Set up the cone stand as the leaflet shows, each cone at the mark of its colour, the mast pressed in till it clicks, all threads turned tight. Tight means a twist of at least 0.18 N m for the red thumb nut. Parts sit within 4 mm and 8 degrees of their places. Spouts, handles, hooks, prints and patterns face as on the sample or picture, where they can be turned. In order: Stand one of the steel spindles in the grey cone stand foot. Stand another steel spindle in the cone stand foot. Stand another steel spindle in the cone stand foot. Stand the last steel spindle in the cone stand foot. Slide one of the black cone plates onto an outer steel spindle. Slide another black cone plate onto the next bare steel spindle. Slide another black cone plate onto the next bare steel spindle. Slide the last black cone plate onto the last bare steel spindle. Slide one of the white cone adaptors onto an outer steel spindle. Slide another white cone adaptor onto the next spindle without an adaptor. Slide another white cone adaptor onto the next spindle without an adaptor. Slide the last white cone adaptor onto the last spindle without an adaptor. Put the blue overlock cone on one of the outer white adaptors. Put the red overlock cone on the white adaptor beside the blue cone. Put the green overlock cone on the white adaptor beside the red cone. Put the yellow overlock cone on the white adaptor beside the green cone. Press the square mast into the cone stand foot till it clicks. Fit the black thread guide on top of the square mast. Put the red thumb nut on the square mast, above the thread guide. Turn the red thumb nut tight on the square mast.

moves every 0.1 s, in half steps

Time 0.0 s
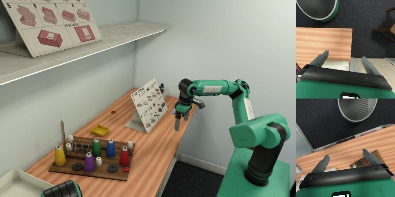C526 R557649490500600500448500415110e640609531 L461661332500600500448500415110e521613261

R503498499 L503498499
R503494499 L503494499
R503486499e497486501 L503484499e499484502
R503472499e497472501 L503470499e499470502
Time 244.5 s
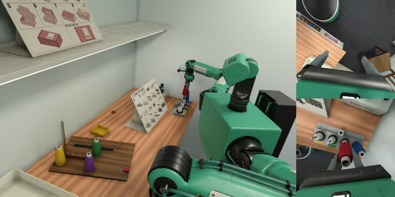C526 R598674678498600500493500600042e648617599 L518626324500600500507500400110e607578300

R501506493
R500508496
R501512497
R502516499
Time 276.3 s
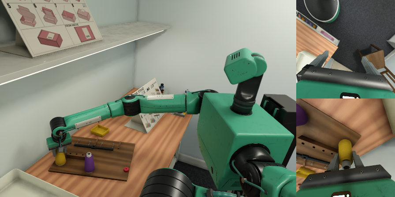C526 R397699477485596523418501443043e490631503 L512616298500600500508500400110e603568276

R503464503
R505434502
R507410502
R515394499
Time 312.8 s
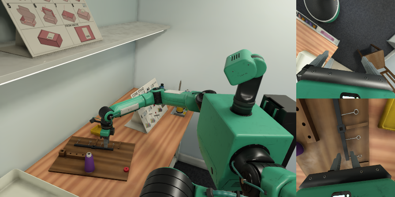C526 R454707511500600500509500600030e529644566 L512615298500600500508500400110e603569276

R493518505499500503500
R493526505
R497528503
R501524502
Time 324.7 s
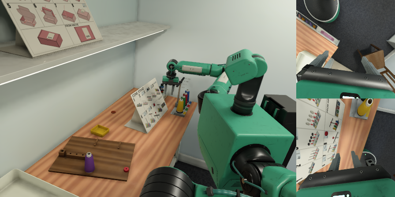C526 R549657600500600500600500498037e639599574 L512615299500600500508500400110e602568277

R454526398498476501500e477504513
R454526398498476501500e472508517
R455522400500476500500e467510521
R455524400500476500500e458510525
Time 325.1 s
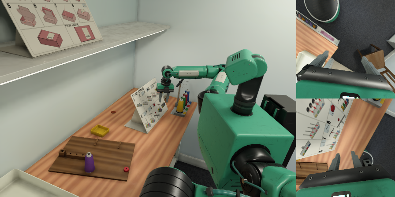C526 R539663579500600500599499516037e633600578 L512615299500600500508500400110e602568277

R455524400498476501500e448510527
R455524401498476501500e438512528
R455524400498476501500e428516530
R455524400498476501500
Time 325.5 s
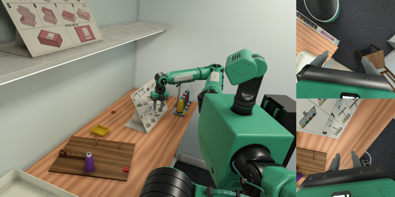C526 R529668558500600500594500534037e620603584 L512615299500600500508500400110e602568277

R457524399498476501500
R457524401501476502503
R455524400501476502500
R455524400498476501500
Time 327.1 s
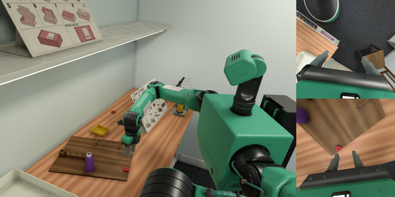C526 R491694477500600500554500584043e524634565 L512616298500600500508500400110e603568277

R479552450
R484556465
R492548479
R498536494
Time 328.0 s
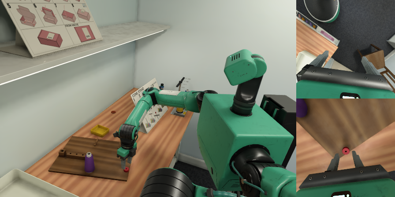C526 R488706470500600500554500584043e518642557 L512616298500600500508500400110e603568277

hold
hold
R501500504
hold
R501498504
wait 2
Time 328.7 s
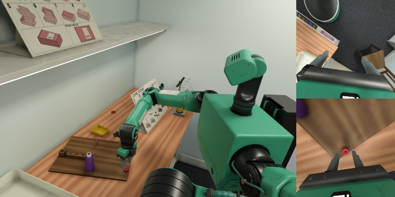C526 R488706470500600500554500584043e519642557 L512616298500600500508500400110e603568277

R503510501
R503520501498502501500
R503528501
R501530502
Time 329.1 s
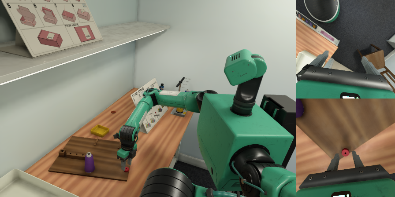C526 R488710470500600500555500584043e519643557 L512616298500600500508500400110e603568277

R503526501
R503518501
R503508501500500500500
hold
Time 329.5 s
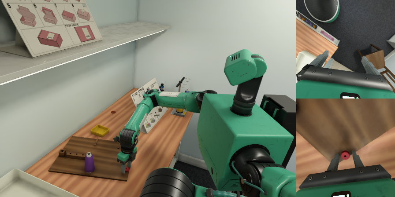C526 R488714470500600500554500584043e520645557 L512616298500600500508500400110e603568277

hold
R501500502500500500460
R501500502500500500460
R502498499500500500463
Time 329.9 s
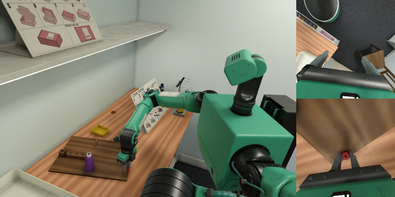C526 R488714470501600500554500584027e520645557 L512616298500600500508500400110e603568277

R502498499
hold
hold
R501484502
R502466506
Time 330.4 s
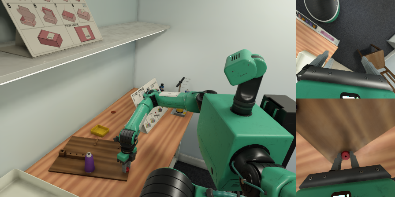C526 R488713470501600500554500584026e520645557 L512616298500600500508500400110e603568277

R510444520
R520430540e524458540
R530428561500496500500e542452554
R539436579500490500500e561448564
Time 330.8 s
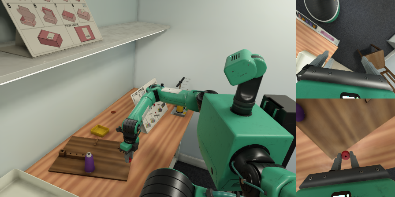C526 R491700478500600500554500584026e525637565 L512616298500600500508500400110e603568277

R544448590500484500500
R545454594500482500500
R546462596502480499500
R546466598502478499500
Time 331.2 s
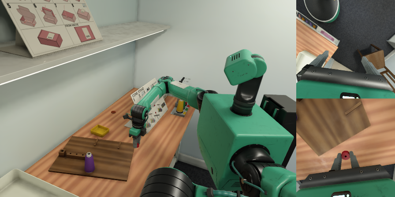C526 R499691494500600499544501590026e544627579 L512615298500600500508500400110e603568277

R545468599502478499500
R546470598500480500500
R547472600500480500500
R546472598502480499500
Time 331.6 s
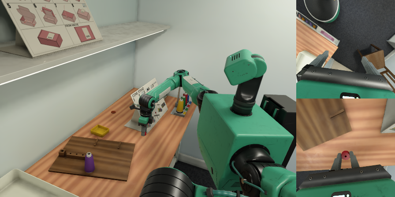C526 R510684518500600499528501596026e570617588 L512615299500600500508500400110e603568277

R546470598502478499500
R546472598500478500500
R546472598500478500500e620466494
R546472598502480499500
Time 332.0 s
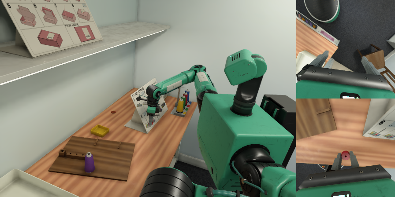C526 R520678539500600499512501599026e597608589 L512615298500600500508500400110e602568277

R546472598502480499500
R546472598502478499500
R547470600502478499500e589480474
R546470598502478499500e580488473
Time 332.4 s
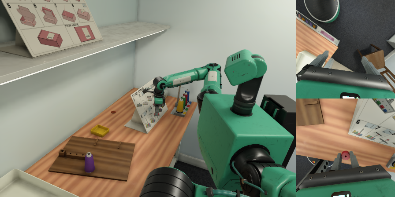C526 R530672559500600500497500600026e618602584 L512615298500600500508500400110e602568277

R547472600500478500500e573490472
R547472600500478500500
R546470598502480499500
R547470600502478499500e541492478
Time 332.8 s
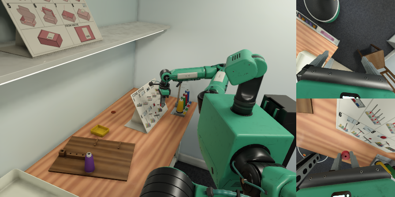C526 R539666580500600500482500598026e631600579 L512615299500600500508500400110e602568277

R546472598502478499500e538502481
R546472598502478499500
R549472599502480499500
R548470597502480499500
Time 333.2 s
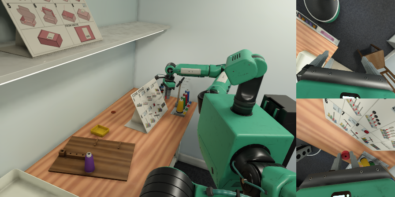C526 R548661599500600500468500595026e638599575 L512615299500600500508500400110e602568277

R548470597500478500500e510500494
R546472598500478500500e504504499
R546472598502480499500e495506504
R546472598502478499500e491502505
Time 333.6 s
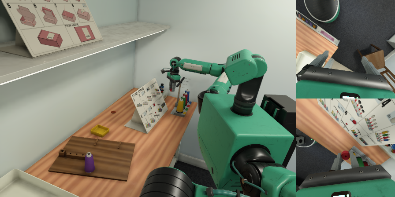C526 R559655622500600500453500588026e639600575 L512615299500600500508500400110e602568277

R546472596502478499500e483502511
R546470598502478499500e477500513
R547470600502480499500e472502515
R547472600502480499500
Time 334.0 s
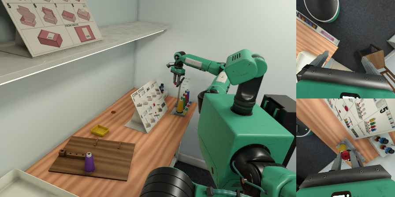C526 R569649643500600500439500580026e634600577 L512615299500600500508500400110e602568277

R547474600502478499500
R546476596501478497500
R543480589502484499500
R537486580502490499500
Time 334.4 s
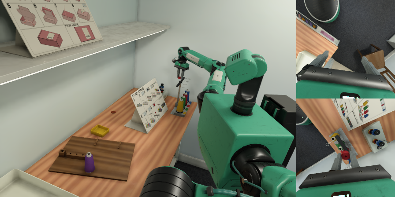C526 R578644663499600499429500570026e623599582 L512615299500600500508500400110e602568277

R533500569504494499500
R526514556
R515520533
R506522510
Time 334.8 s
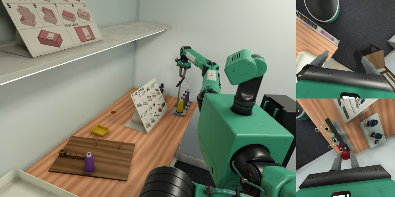C526 R583647675500600500427500568026e611601586 L512615299500600500508500400110e602568277

R502514499
R503504497500500500500
R501500497
hold
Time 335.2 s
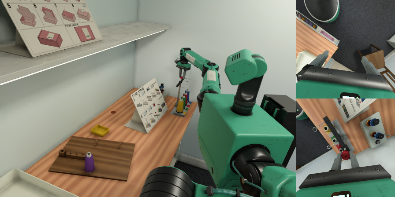C526 R584649675500600500427500568026e611602586 L512615299500600500508500400110e602568277

hold
hold
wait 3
R502496495
hold
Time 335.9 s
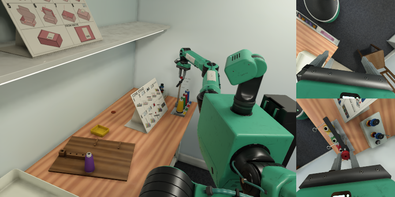C526 R583649675500600500427500568026e612602586 L512615299500600500508500400110e602568277

hold
R501498497
hold
R501498497
R500500496
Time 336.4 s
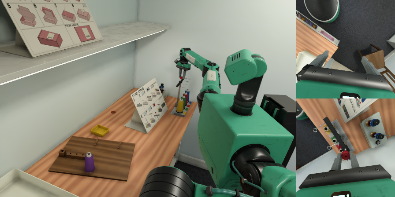C526 R583649674500600500427500568026e612602586 L512615299500600500508500400110e602568277

R497504493
R497504493
R497506493e508512499
R500508494e508512499
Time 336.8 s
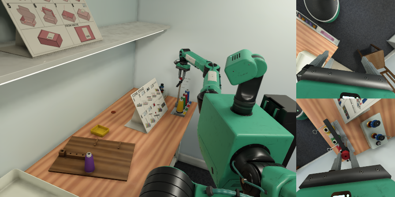C526 R582651673500600500427500568026e614603586 L512615299500600500508500400110e602568277

R501510497
R502508499
R501508497
hold
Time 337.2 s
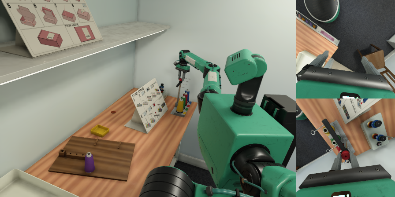C526 R582653673500600500427500568026e614604586 L512615299500600500508500400110e602568277

hold
hold
R504502499
R504506499500506500500
R501504497500542500500
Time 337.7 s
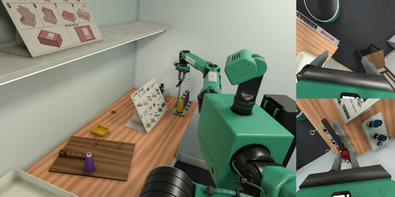C526 R582654673500600500428500569027e614604586 L512615299500600500508500400110e602568277

R501500497501582502500
R501500497501600502500
R501500497501606502500e500502500
R503500497501606502500
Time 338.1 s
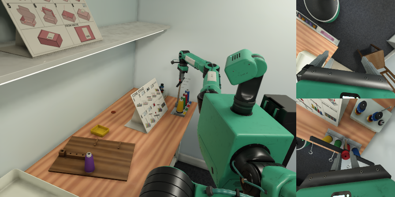C526 R582654673500600500486500599026e613604586 L512615299500600500508500400110e602568277

R503500497501604502500
R503500497503604501500
R502500495503608501500e508502499
R502500495503608501500
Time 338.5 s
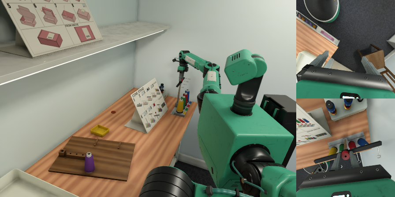C526 R582654673500600500558500581026e614603586 L512615299500600500508500400110e602568277

R502500495501606502500
R502500495501606502500
R502500495500606500500
R502500495500606500500e500502500
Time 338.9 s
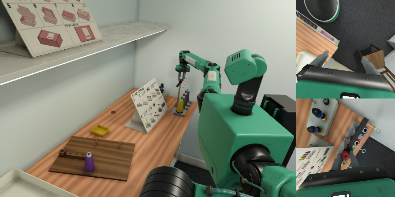C526 R582654674500600501598500519026e614602586 L512615299500600500508500400110e602568277

R502500495501606502500
R502500495499606503500
R502500495499606503500
R500500494501606502500
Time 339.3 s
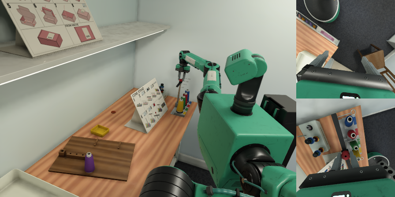C526 R582654674500600501584500446026e614602586 L512615299500600500508500400110e602568277

R500500494501606502500e503500501
R500500496499606503500
R500500496499606503500
R500500496501606502500
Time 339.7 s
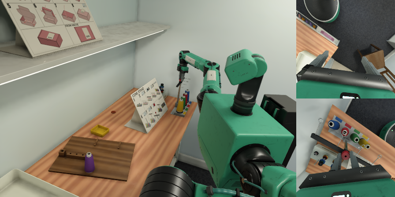C526 R583654673500600500532500405026e613601586 L512615299500600500508500400110e602568277

R500500496501606502500e505500496
R500500496501606502500
R500500496501598502500
R500500496501564502500
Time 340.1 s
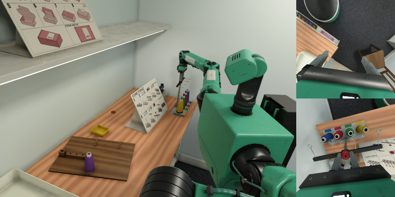C526 R582654673500600500450500413026e613600586 L512615299500600500508500400110e602568277

hold
hold
R500500496500502500500
hold
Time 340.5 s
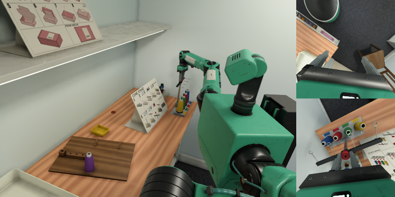C526 R582654673500600500441500419026e613600586 L512615299500600500508500400110e602568277

hold
R500500496500500500510
hold
hold
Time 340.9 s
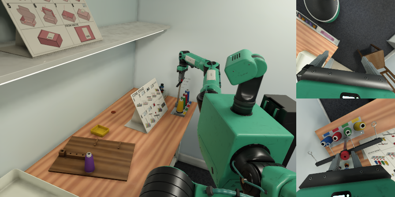C526 R582655673500600500441500419036e613600585 L512615299500600500508500400110e602568277

hold
R502496499500492500500
R502496499500454500500
R502498499500414500500e504510499
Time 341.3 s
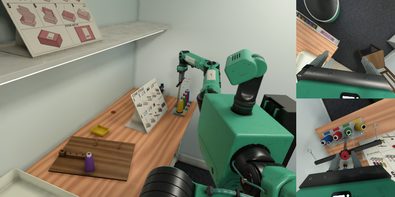C526 R582654673500600500446500416036e613600585 L512615299500600500508500400110e602568277

R502498499500394500500
R501498497500390500500
R503496497499388498500
R504496499499388498500
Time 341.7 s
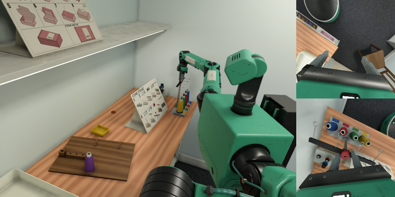C526 R582655673500600500519500402036e614601585 L512615299500600500508500400110e602568277

R502496499500390500500e502506499
R502498499500388500500
R502498499500388500500
R502498499499390498500e500506500
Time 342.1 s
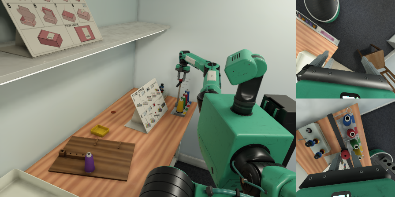C526 R582654673500600500589500455036e614602586 L512615299500600500508500400110e602568277

R501496497499390498500
R501498497500388500500
R503498497500388500500e504504499
R504496499500388500500
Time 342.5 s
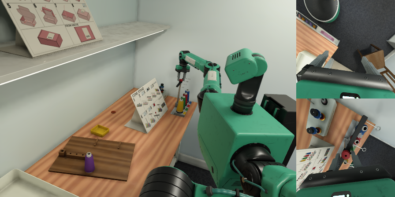C526 R582654673500600500594500533036e614602586 L512615299500600500508500400110e602568277

R502496499499390498500
R502496499499390498500e498504501
R501498497500388500500
R501498497500388500500
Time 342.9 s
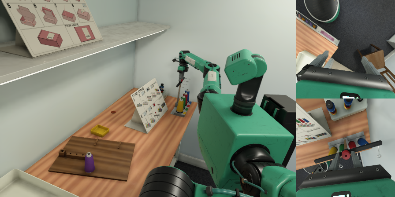C526 R582654673500600500541500591036e614603586 L512615299500600500508500400110e602568277

R504498499499390498500
R504496499499390498500e500506500
R501496497499390498500
R501498497500390500500
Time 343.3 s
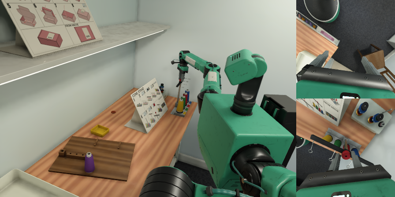C526 R582654673500600501463500593036e614604586 L512615299500600500508500400110e602568277

R502498499499388498500
R504496499499390498500e497504503
R501496497497390499500
R502498499498396501500
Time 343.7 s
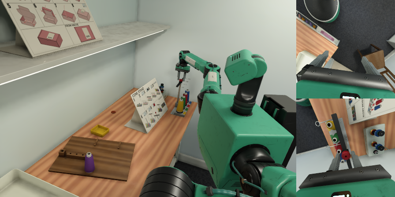C526 R582654673500600500407500537036e614604586 L512615299500600500508500400110e602568277

R502498499500434500500
R502498499500476500500
hold
R501496497500500500463
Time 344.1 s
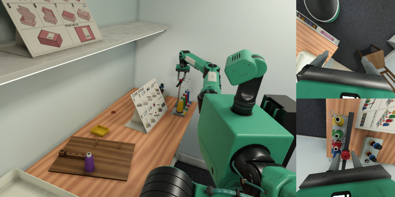C526 R582654673500600500400500508036e614604586 L512615299500600500508500400110e602568277

hold
hold
hold
R501498497500508500500
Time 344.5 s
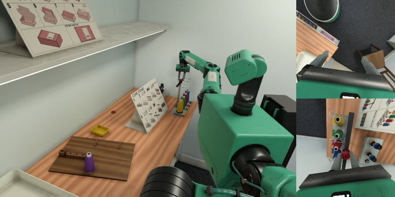C526 R582654673500600500400500508026e614604586 L512615299500600500508500400110e602568277

R501498497500544500500e500506500
R501498497503586501500
R502498499501606502500
R502498499501610502500
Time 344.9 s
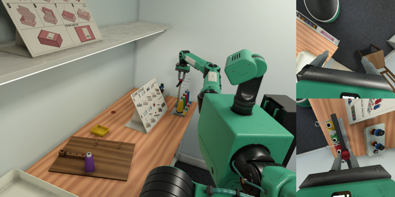C526 R582654673500600500417500556026e614604586 L512615299500600500508500400110e602568277

R501498497501610502500e502504499
R503498497503610501500
R503498497503612501500
R503498497503612501500
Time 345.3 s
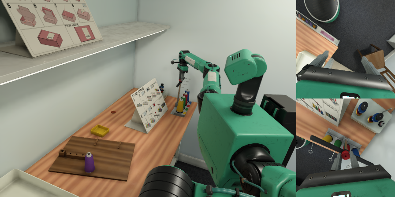C526 R582654673500600500473500596026e614604586 L512615299500600500508500400110e602568277

R503498497503612501500
R503498497503610501500e504502499
R503498497501610502500
R503498497501610502500
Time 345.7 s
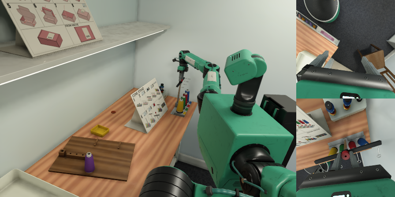C526 R582654674500600500560500580026e613603586 L512615299500600500508500400110e602568277

R502498495501612502500
R502498495501612502500
R502498495501610502500e503502501
R502498495501610502500
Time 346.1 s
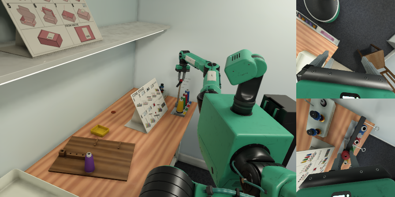C526 R582654674500600501599500511026e614602586 L512615299500600500508500400110e602568277

R502498495501610502500
R500498496501610502500
R500498496499610503500e497502499
R500498496501610504500
